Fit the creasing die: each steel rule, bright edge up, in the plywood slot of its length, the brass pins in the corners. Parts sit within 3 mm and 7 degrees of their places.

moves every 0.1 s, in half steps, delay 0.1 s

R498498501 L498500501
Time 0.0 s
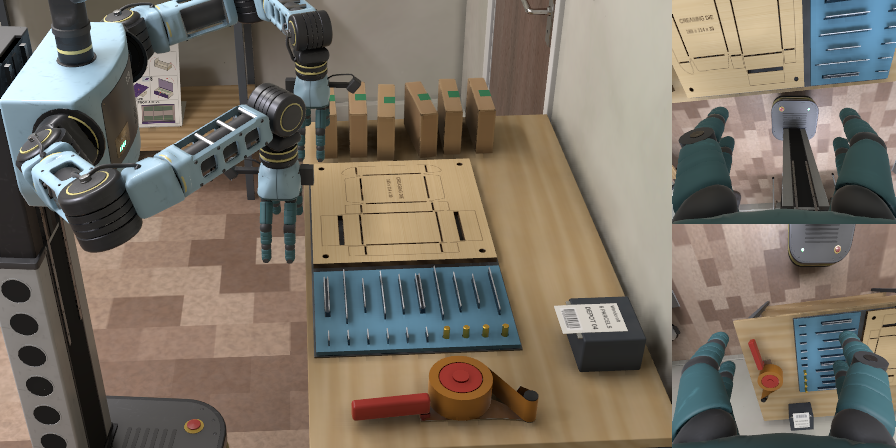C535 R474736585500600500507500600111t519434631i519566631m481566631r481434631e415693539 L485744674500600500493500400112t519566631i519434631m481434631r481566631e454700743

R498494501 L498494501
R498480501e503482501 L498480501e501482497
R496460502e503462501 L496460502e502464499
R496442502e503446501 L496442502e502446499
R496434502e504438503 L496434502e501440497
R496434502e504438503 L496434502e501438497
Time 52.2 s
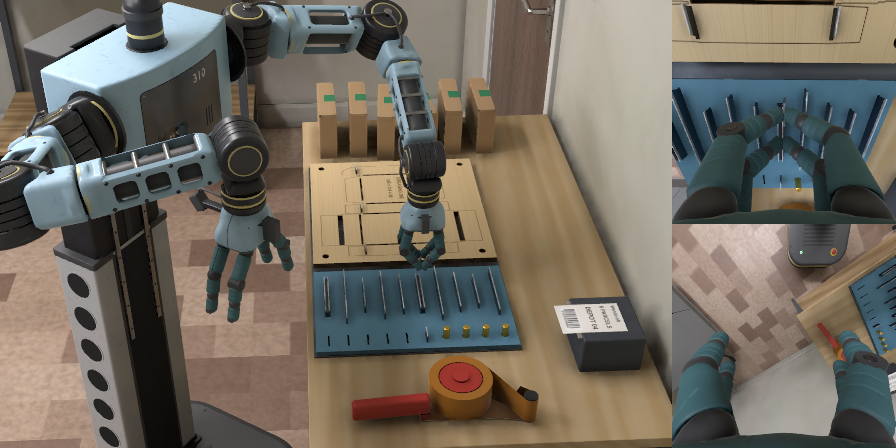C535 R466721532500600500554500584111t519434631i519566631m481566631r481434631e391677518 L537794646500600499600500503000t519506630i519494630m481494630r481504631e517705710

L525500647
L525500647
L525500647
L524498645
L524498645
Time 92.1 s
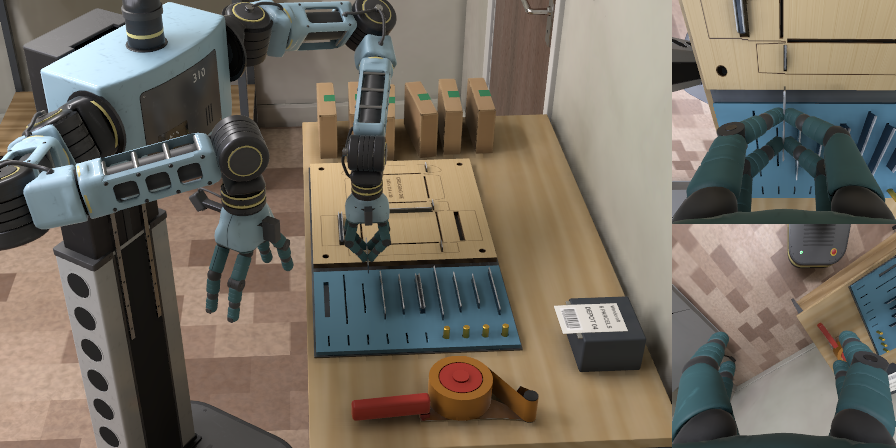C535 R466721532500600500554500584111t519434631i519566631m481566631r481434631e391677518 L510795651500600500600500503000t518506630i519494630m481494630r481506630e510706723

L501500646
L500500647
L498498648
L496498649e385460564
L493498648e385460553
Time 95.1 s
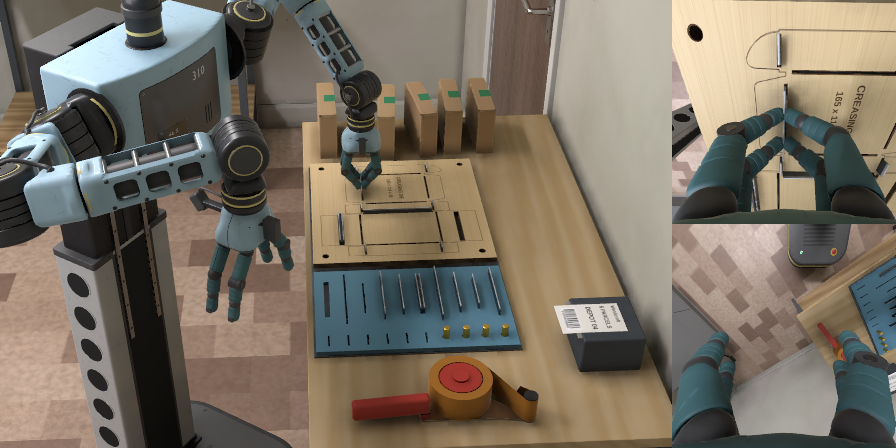C535 R466721532500600500554500584111t519434631i519566631m481566631r481434631e391677518 L509802726500600500600500504000t518506630i519494630m481494630r481506630e466689752

L499512498
L497512499
hold
hold
hold
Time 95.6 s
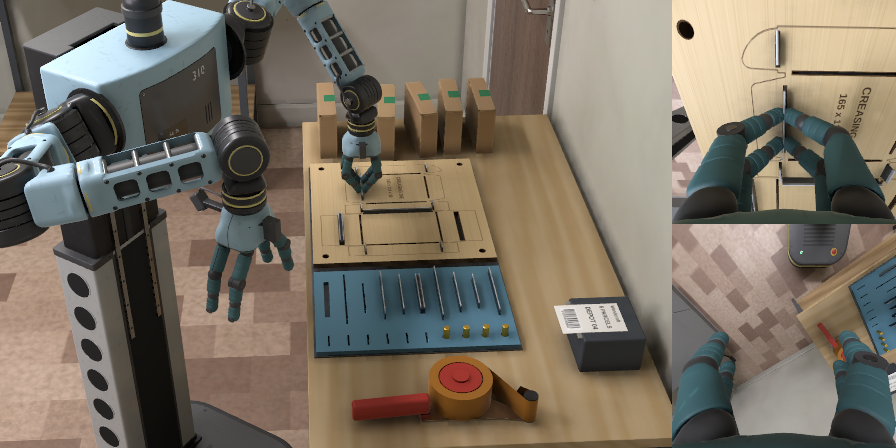C535 R466721532500600500554500584111t519434631i519566631m481566631r481434631e391677518 L509804726500600500600500504000t518506630i519494630m481494630r481506630e468690752

hold
L497502499t500493497i500512494m500512494r500487494
Lt500499500i500499500m500499500r500499500
Lt500502500i500498500m500498500r500502500
L498498501t500504500i500496500m500496500r500504500
L498484501t500507500i500494500m500494500r500507500
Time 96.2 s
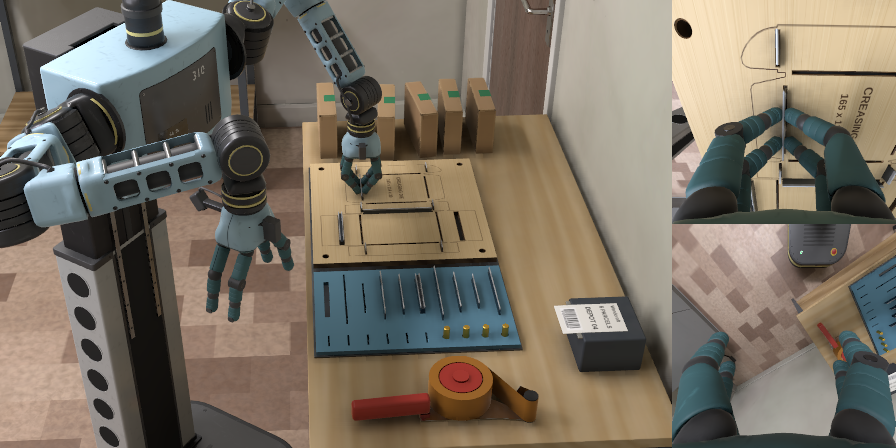C535 R466721532500600500554500584111t519434631i519566631m481566631r481434631e391677518 L509805726500600500600500504000t518508630i519491631m481491631r481508631e469690752

L497470495t500507501i500494500m500494500r500508500
L501460468t500504501r500505500
L503460436
L507472401e527516495
L511484377e554528490
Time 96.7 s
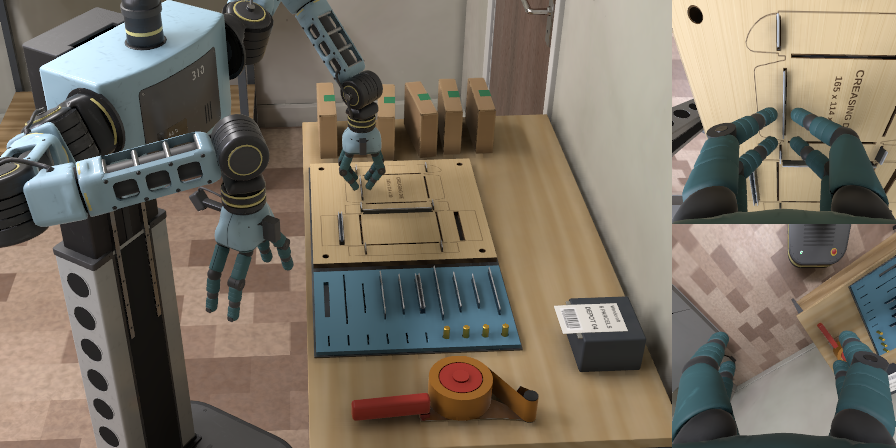C535 R466720532500600500554500584111t519434631i519566631m481566631r481434631e391677518 L510799720500600500600500504013t518515631i519485631m481485631r481515631e467688752

L511492366e577538478
L513496360e594538469
L510498359
L509498358
L509498358
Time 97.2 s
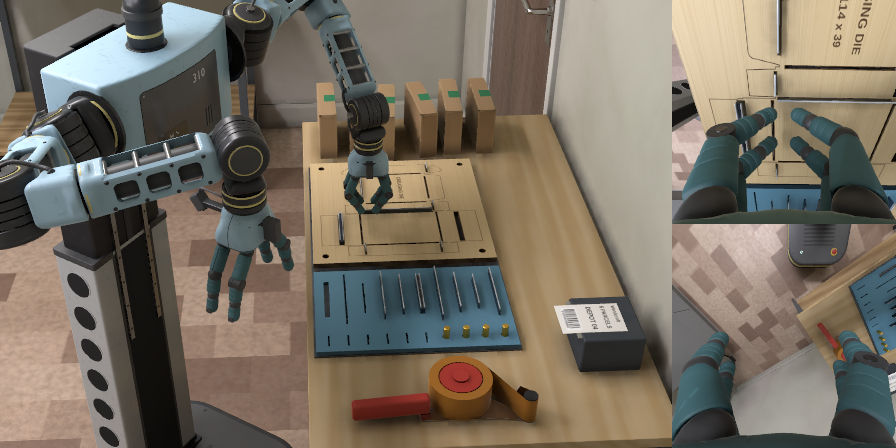C535 R466721532500600500554500584111t519434631i519566631m481566631r481434631e392678519 L512798696500600500600500504013t518515631i519485631m481485631r481515631e481695748

L509498358
L511498357e609532407
L509498358
L510498359
L511498361
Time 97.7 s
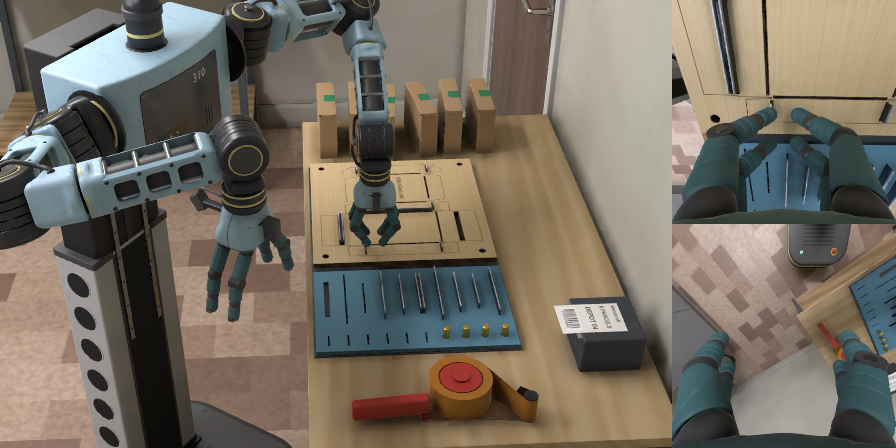C535 R466721532500600500554500584111t519434631i519566631m481566631r481434631e391677519 L515798664500600500600500504013t518515631i519485631m481485631r481515631e504703731

L509500365
L508502376
L507506404
L503512436
L500514466
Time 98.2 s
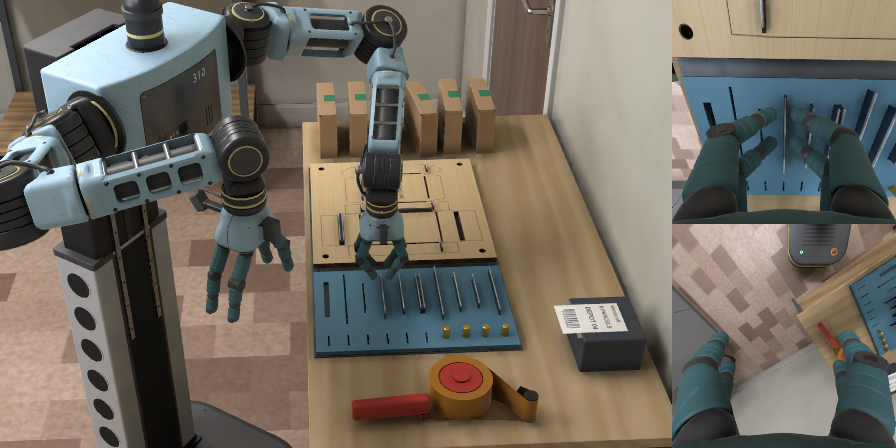C535 R466721532500600500554500584111t519434631i519566631m481566631r481434631e391677518 L517798640500600501600500504013t518515631i519485631m481485631r481515631e517708709

L499516485
L500512496499502498500
hold
hold
hold
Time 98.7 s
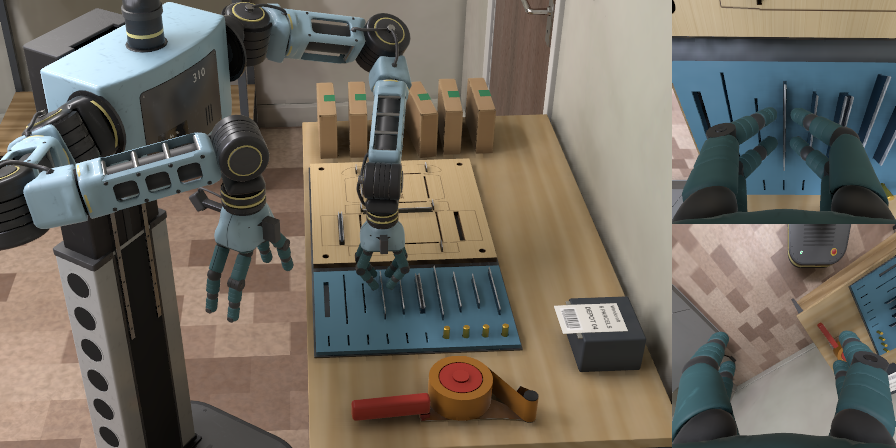C535 R466721532500600500554500584111t519434631i519566631m481566631r481434631e391677518 L517801637500600500600500503013t518515631i519485631m481485631r481515631e518710704

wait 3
L497498504
hold
hold
L499500503
hold
hold
L498506501
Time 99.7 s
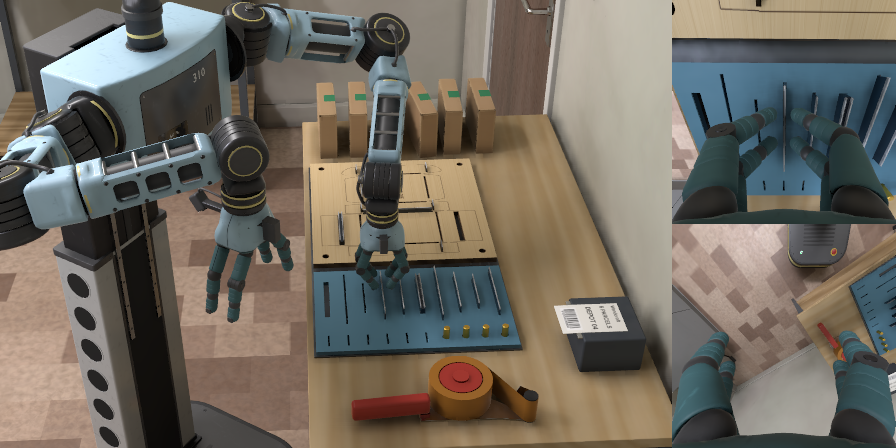C535 R466721532500600500554500584111t519434631i519566631m481566631r481434631e391677518 L517801637500600500600500503013t518515631i519485631m481485631r481515631e518710705

L500514500t500495500i500504500m500505500r500495500
L500518500
L501520502t500495500i500504500
L499516503t500495500i500504500m500505500r500495500
L499512503t500495500i500504500m500505500r500495500
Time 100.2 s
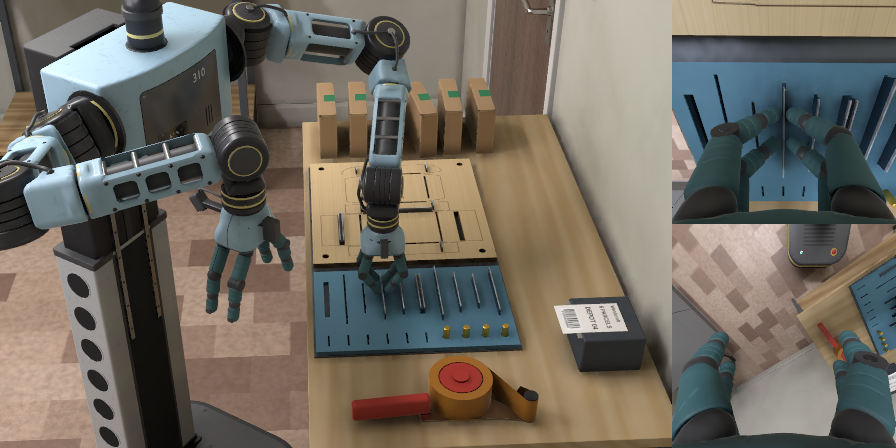C535 R466721532500600500554500584111t519434631i519566631m481566631r481434631e391677518 L517804637500600500600500503004t518509631i519489631m481489631r481510631e518711704

Lt500495500i500504500r500495500
Lt501500500i500504500m500499500r500496500
Lt500496498i500505498m500506497r500495498
Lt500490494i500515492m500516491r500486492
L498500501t500484491i500523486m500524486r500478486
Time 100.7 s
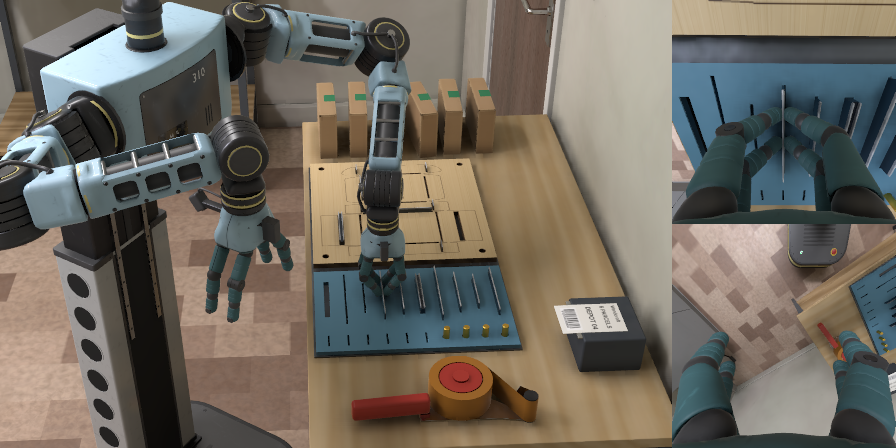C535 R466721532500600500554500584111t519434631i519566631m481566631r481434631e391677518 L517805637500600500600500503000t519506631i519492631m481492631r481507631e518712703

L498494501t500484491i500523486m500525486r500477485e503492496
L498480501m500524486r500478486
L499464503t500485492
L501452515500508500500
L504446534500518500500
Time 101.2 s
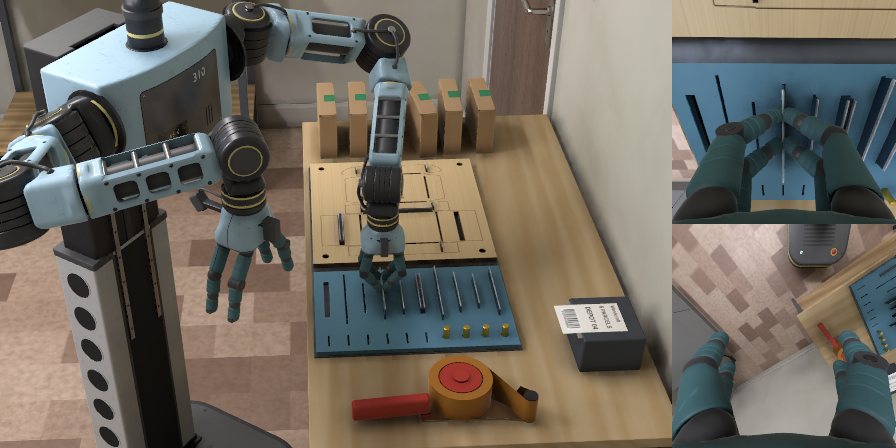C535 R466721532500600500554500584111t519434631i519566631m481566631r481434631e391677518 L517802637500600500600500503000t519505630i519493630m481493630r481505630e518710704

L508456554500532500500
L514468570500540500500
L514484578501546502500
L516492582501548502500
L514498583501548502500
